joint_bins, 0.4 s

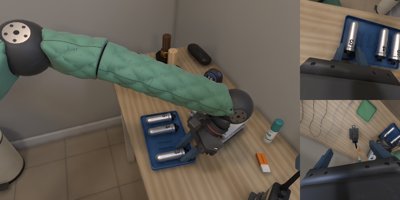R joints -8 124 21 113 124 -86 31, 606 -464 302, 0 0 -100, 0 100 0, 110. L joints 104 -6 -112 72 122 -103 20, 715 -209 21, -35 43 -84, 78 63 0, 34. Torso joints 540. Camera 366 -277 585, 63 32 -71, 45 -89 0

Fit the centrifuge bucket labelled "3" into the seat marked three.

128 128 128 128 128 128 128 255 128 128 128 128 128 128 127 0 128
